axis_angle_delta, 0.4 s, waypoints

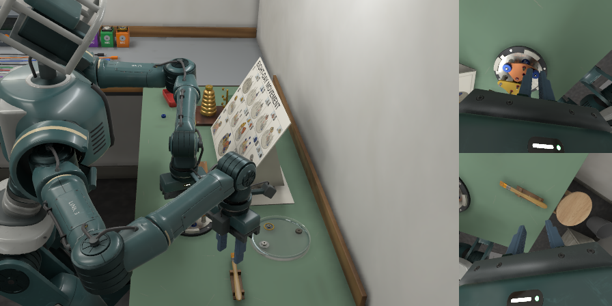R 400 -369 141, 0 0 -100, 56 -83 0, 40. L 329 -129 55, 0 0 -100, -98 -21 0, 14. Base. Camera 202 -1179 935, 18 82 -55, 98 -19 5

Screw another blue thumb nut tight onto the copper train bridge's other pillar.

right position: 0.0 0.0 0.0
left rotation: -0.01 -0.01 1.00 0.5; gripper: 2.4
base: 0.0 0.0 0.0
